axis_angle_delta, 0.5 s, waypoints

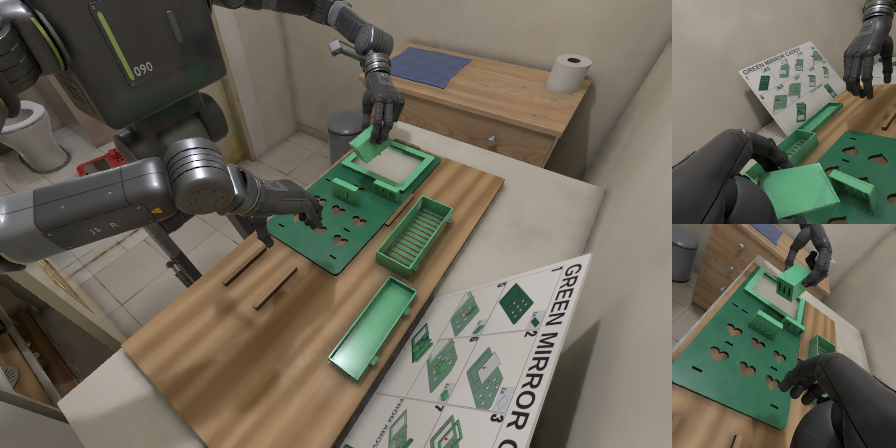R 418 -69 993, 0 0 -100, 16 99 0, 65, tips 15 7 124, 21 87 126, 4 87 125, -13 86 122, -27 88 110. L 392 246 1002, 10 -46 -88, -81 48 -34, 42, tips 15 -18 124, 24 -75 125, 7 -75 125, -10 -43 56, -22 -42 51. Base. Camera 748 -315 1440, -44 51 -74, 79 60 -6

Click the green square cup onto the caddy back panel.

right position: 0.0 0.0 0.0; gripper: 6.4; thumb: 0.0 0.0 0.0; index: 0.0 0.0 0.0; middle: 0.0 0.0 0.0; ring: 0.0 0.0 0.0; little: -0.1 0.2 -0.1
left position: -7.0 -5.1 -2.2; rotation: -0.44 0.65 0.62 36.3; gripper: 2.7; thumb: 0.3 -3.7 -1.2; index: -0.2 1.8 -0.4; middle: -0.1 1.9 -0.6; ring: 0.0 0.0 0.1; little: 0.0 0.0 0.0
